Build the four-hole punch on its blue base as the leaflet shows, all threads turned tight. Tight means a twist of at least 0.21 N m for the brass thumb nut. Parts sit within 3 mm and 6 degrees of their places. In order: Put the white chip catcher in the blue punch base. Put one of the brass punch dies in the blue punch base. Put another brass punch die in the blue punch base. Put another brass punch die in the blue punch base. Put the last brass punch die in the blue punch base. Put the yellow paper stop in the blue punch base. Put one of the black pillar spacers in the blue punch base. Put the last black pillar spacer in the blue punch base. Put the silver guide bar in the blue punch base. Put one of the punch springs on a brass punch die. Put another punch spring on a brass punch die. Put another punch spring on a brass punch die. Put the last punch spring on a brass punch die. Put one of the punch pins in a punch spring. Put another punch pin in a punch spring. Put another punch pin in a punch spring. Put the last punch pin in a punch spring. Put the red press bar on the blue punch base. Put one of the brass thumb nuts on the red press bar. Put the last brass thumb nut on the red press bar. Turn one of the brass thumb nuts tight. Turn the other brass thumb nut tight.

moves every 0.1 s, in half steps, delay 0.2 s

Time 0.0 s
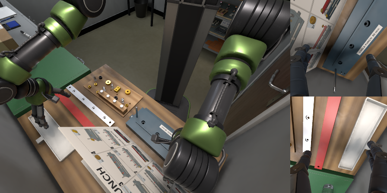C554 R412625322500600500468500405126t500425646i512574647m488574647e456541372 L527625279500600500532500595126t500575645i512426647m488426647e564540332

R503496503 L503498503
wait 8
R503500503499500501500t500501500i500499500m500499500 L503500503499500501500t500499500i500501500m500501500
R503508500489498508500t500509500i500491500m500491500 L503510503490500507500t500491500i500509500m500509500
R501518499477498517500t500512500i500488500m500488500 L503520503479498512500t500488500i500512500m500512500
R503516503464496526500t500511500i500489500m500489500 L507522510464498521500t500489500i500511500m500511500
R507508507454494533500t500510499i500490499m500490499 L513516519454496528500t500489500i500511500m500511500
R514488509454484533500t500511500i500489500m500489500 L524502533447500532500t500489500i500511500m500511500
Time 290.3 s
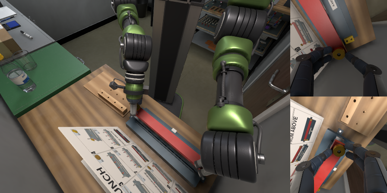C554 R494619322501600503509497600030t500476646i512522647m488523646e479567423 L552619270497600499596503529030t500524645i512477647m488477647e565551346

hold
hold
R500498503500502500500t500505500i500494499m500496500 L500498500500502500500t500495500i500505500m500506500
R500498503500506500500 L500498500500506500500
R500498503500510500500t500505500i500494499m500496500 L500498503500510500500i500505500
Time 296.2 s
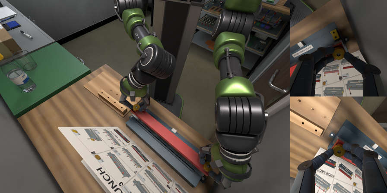C554 R493619323503600499600497492021t500480645i512518646m488519646e485563406 L552619270500600504520504402021t500521645i512482646m488483646e573562367

hold
R500498500500502500500 L499498501500502500500t500493498i500508498m500506498
hold
hold
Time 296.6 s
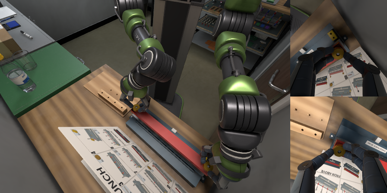C554 R493619323502600499598498480021t500481645i512518646m488519646e486562403 L552619269500600502508502400021t500519644i512481646m488482647e574563369

hold
R500498500500498500500t500504499i500497499m500497499 L500498503500498500500t500497499i500504499m500503499
R500498500500492500500t500501500i500500501m500500501 L500498503500492500500t500499500i500499500m500500501
R500498500500476500500t500498500i500502500m500502500 L501498501500476500500t500501500i500498500m500498500
R500498500501458499500t500497500i500503500m500503500 L501498501500456500500t500503500i500497500m500497500
R500498500501430499500 L500500503500428500500
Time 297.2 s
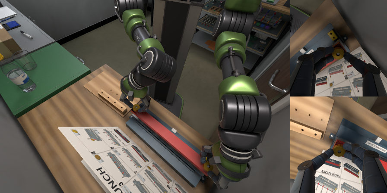C554 R493619323502600499598498480021t500480645i512518646m488519646e486562403 L552619269500600503509503400021t500520645i512481647m488482647e574563369

R499498501500408500500 L500498503500402500500
R499500504500392500500 L500498503500386500500
R500498503499386499500 L500496503499378499500
R500498503499382499500i500501500 L501496501499376499500m500498500
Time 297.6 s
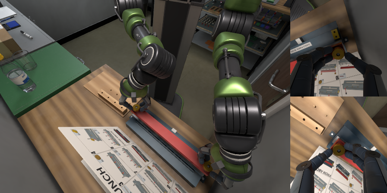C554 R493619322503600501599497513027t500477645i512521646m488522647e485564407 L552619270498600503542504409027t500523645i512478647m488479647e572562366

R499498501497382500500t500499500 L500496500499374499500
R499500501497382500500 L500498500500374497500
R499498501497384500500 L500498503500376497500
R500498500497394500500m500501500 L501496504500388497500
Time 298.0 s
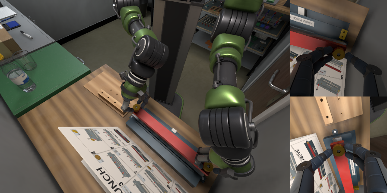C554 R494619323503600503570496571028t500477645i512522647m488522647e481566417 L552619270497600501590504457028t500523645i512478647m488478647e568558358

R500498500497410500500 L501496504501404499500t500499500
R500498500497438500500 L501496504501434499500
Ri500501500 L501496501
hold
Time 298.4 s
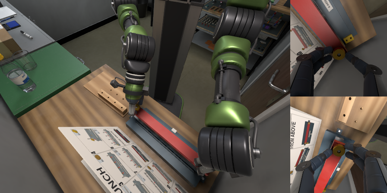C554 R494619323501600504517496598029t500476645i512522647m488523647e479567423 L552619270497600499598503520029t500524645i512477647m488477647e565552348

hold
hold
hold
R500498503500502500500t500505500i500495500m500495500 L500500503499502501500t500496501i500506500m500506500
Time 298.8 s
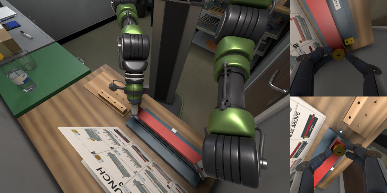C554 R494619322500600503503497600030t500476645i512523647m488523647e479567424 L552619270498600499594502535028t500523645i512477647m488477647e565550345

R499498504500506500500 L500500503499506501500
R499498504500510500500t500505500i500495500m500495500 L500498503500510500500t500501501m500506500
R500498503500516500500t500499500i500495500m500499500 L499498501500518500500t500502500i500506500m500506500
R500500503500532500500t500504499i500498499m500498499 L499498501500534500500t500496499i500502499m500502499
R499500501500554500500t500507497i500496498m500495498 L500500503500556500500t500491497i500504498m500503498
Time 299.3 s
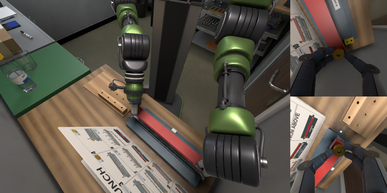C554 R494619322501600503505497600024t500479646i512520647m488520647e479567424 L552619270497600499594503534023t500522646i512481647m488482647e565551346

R500500503500584500500t500509497m500494498 L501500501500590500500t500487496i500505498m500504498
R500498503499612501500t500507498i500498499m500495499 L501498501499618501500i500506498m500505498
R500498503499630501500 L499498501499638501500
R500498503500638503500t500508497i500497499m500494498 L499498501497646500500t500490497i500507498
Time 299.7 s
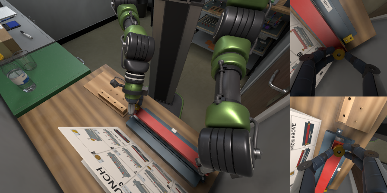C554 R493619323502600503531497595022t500480645i512518646m488520646e479566422 L552619270497600500600503506021t500521645i512483647m488483646e566553350

R499498501500642503500t500509497 L499498501499650499500
R499498501500640503500i500496499 L499498501496648499500
R499498504500630503500 L499498501496636499500
R499498504500612503500 L499496501496618501500
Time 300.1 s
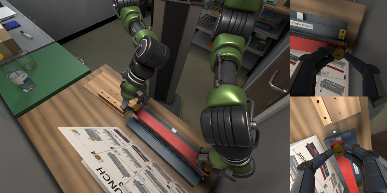C554 R493619323503600501587496549021t500480645i512518646m488518646e483565414 L552619270497600503574504433020t500521645i512483647m488483646e570559361

R499496504501576501500 L499496499497580500500
hold
R499498501
R499498501
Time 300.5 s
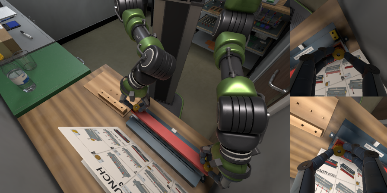C554 R493619323502600499599497487021t500480645i512518646m488519646e485563404 L552619270500600504515504401020t500520645i512482647m488483646e574562368

R499498501500502500500
hold
Lt500492498i500509497m500507498
Rt500504499i500497499m500497499 Lt500496499i500505499m500504499
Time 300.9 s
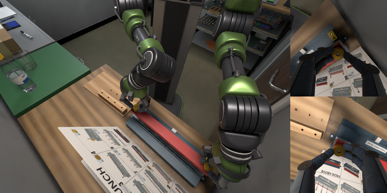C554 R493619323502600499598498480021t500481645i512519646m488519646e486562403 L552619269500600503508503400020t500519645i512482647m488482647e574563369

R500498503500496500500t500499500i500499500m500499500 L500498503499496501500t500501500i500501500m500501500
R500498503500486500500t500498500i500501500m500501500 L500498503499486501500t500502500i500498500m500499500
R499498501500470500500t500497500i500503500m500503500 L500498503500468500500t500503500i500497500m500497500
R499498501500446500500 L500498503500442500500t500503500i500496500m500496500
R499498501500418500500 L500498503500414500500
R500500503500398500500 L500498503500392500500t500501500
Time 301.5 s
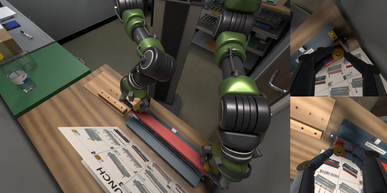C554 R493619323503600500599497484024t500479645i512520646m488520646e485563404 L552619269499600503512503401023t500521646i512480647m488481647e574562369

R500500503500388500500i500501500 L500498503500380497500
R500498503497384500500t500499500 L500498503500376497500
R499498501497382500500m500501500 L501498501500374497500i500500499
R500498500497382500500 L501498501499374499500
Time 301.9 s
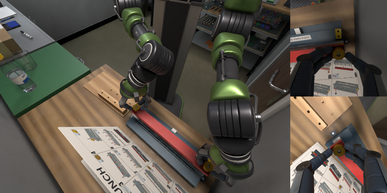C554 R493619323503600502593497537028t500477645i512522646m488522646e483565411 L552619270497600503563504423029t500524646i512477648m488478647e571561364

R500498500497384500500 L501496501499376499500
R500498500497390500500 L500496503500382497500
R499498501497400500500 L501496501501392499500
R500498500497422500500 L503496503501418499500
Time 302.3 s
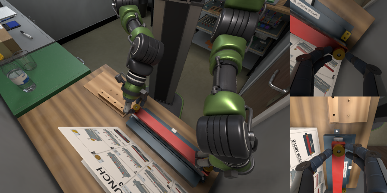C554 R494619323502600503551496586029t500476645i512522646m488523646e480566420 L552619270496600500598504482029t500524646i512477647m488478647e567556354

R500498500497452500500 L503498503501450499500
L501498504
hold
hold
